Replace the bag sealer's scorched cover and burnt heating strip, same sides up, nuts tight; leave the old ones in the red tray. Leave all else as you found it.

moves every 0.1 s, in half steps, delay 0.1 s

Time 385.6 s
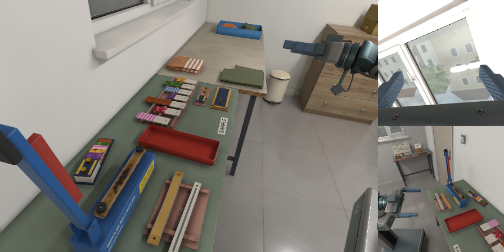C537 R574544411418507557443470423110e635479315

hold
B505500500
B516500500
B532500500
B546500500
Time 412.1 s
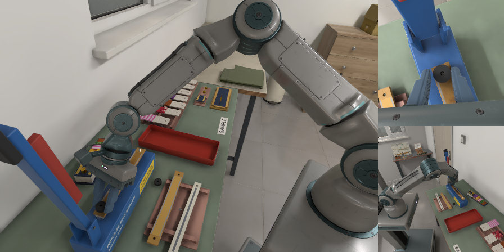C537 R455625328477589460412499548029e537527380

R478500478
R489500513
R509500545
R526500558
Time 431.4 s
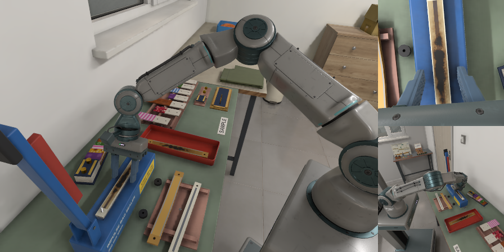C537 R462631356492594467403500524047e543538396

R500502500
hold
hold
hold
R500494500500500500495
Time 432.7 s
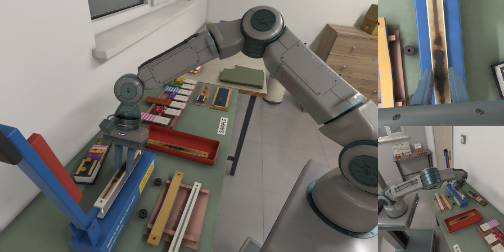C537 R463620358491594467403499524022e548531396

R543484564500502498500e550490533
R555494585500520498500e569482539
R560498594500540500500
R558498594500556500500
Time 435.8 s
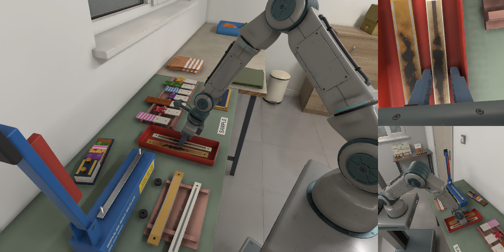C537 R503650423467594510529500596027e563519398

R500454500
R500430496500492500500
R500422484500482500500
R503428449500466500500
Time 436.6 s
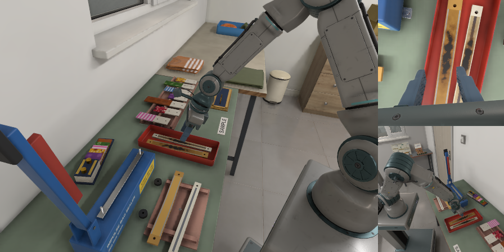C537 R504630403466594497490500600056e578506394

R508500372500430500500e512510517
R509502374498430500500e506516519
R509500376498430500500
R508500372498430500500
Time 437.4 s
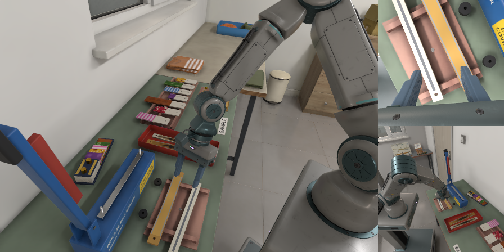C537 R508630351483594471412499548056e570511394

R507536431500466498500
R504544459498482500500
R502542482
R502526496
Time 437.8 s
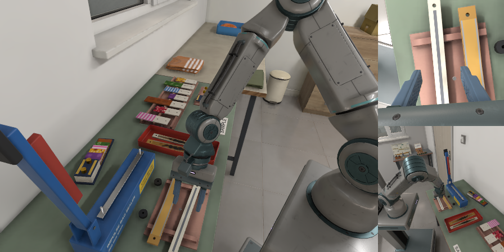C537 R509638339490594467404500529056e560516393

hold
R500500500
hold
R500502500
R500518500
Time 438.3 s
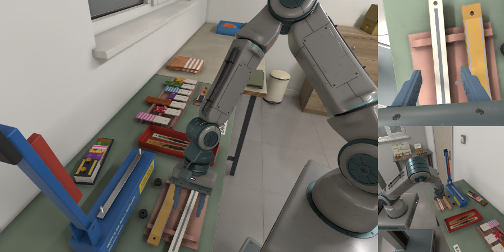C537 R509640338489594467405500530056e558516392

R500532498
R500534498
R500528498
R500516500
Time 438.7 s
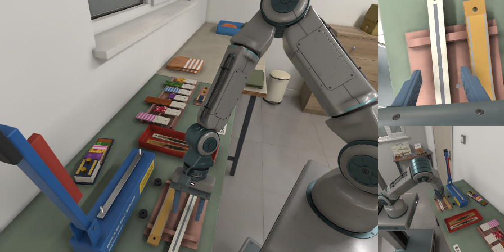C537 R509646338489594467405500530056e553519391

R500508500502500500461
hold
hold
hold
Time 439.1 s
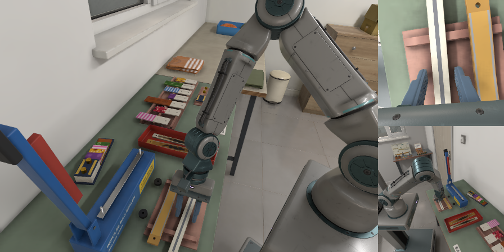C537 R509647338489594468405500530022e552519390

R500496502
R500478500
R500456500
R498432502
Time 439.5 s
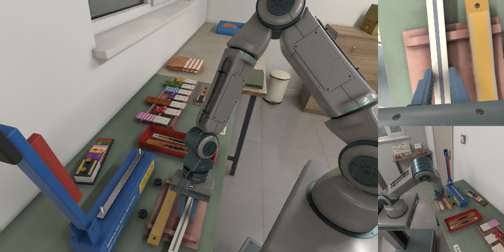C537 R509645338489594468405499530022e555517390

R492418503498498500500
R471410511498496500500
R446412522e539500526
R419434531500496498500e505522526
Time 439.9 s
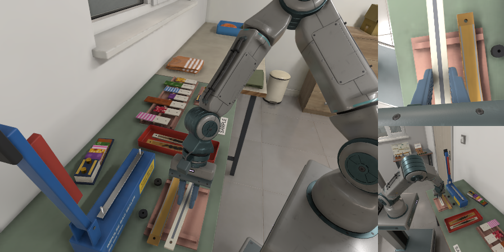C537 R505628340490594468404499528022e566513394

R399464537500496500500
R388488540500496500500
R390498542500496500500
R400500539500496500500
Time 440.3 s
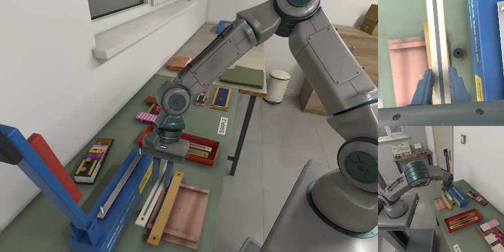C537 R484620347492594467403500525022e558523398

R411502534
R427504528
R440510522500498502500
R458516517
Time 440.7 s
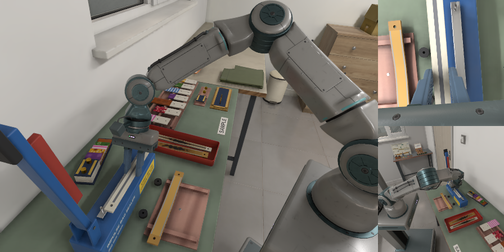C537 R467621354492594466403500524022e548532397

R475520511
R488512505
hold
hold
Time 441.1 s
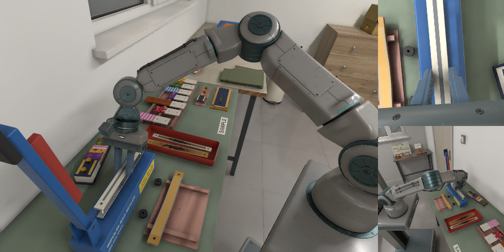C537 R462624356492594466403500523022e546536397

hold
R500500500
hold
R498504498
R496506496500498500500
R496508498
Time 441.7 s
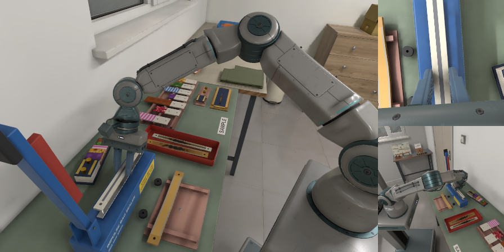C537 R462625355492594466403500522022e545536396

R498510500
R500512502
R500514500
R500500500500500500500
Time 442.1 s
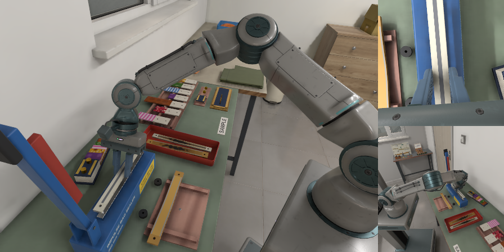C537 R461625355492594467402499522022e544537396

hold
hold
hold
hold
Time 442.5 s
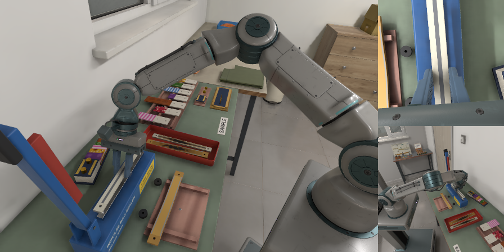C537 R461626355492594467402500522022e544537396

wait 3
R498500502
hold
R498500500
R500500496
hold
R502500496
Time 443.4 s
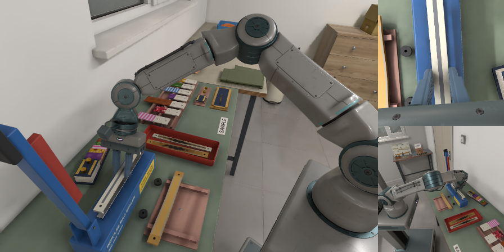C537 R461626355492594467402500522022e544537396

R504500498
hold
R504500500
R502500502
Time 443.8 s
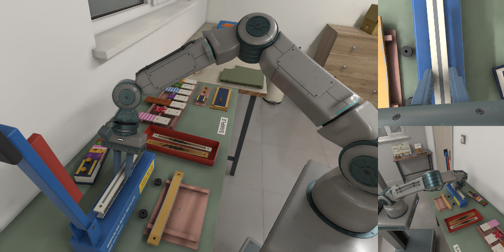C537 R462626355492594467402499522022e545536396

R500502504
hold
R498502502
R498504500498500500500
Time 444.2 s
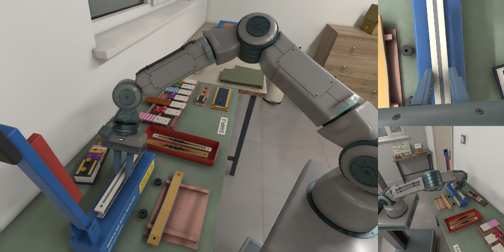C537 R462626356492594468402500522022e545536396

R498508500
R498512500
R500516500
R500516498
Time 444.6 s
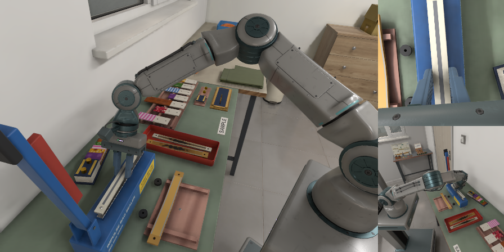C537 R461627356492594468402500522022e544537396

R500518498
R500516498
R500500500500500500500
R500500502498500500500
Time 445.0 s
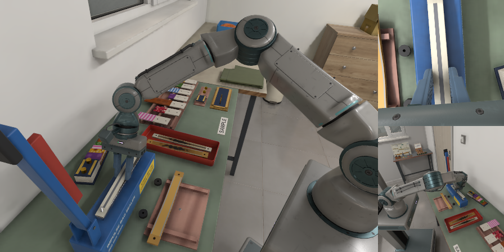C537 R461628356492594467402500522022e544538396

hold
hold
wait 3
R498500502
R494500503
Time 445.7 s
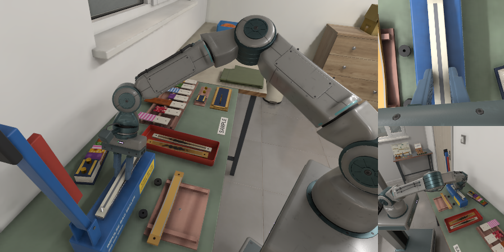C537 R461628356492594467402500522022e544538396

hold
R494500499
R497500494
R499500492
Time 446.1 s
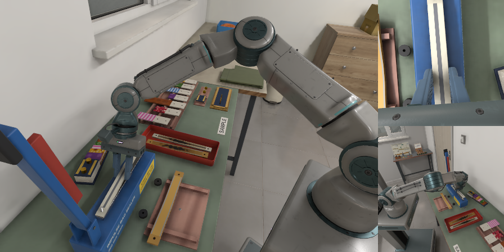C537 R461628356493594467402500521022e543538396

R501500494
R506500495
R506502495
R506502497
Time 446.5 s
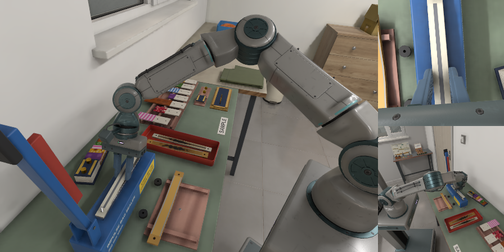C537 R462628355492594467403499523022e544537396

R504500502
R503500506
R499500506
R497500506
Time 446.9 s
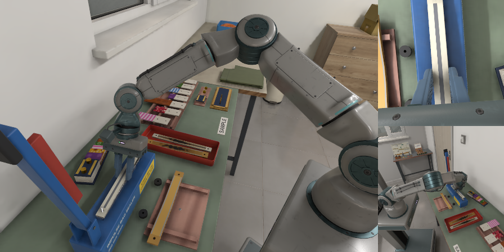C537 R462628355492594466403500523022e544537397

R497504506
R496508504
R496512502
R496514502
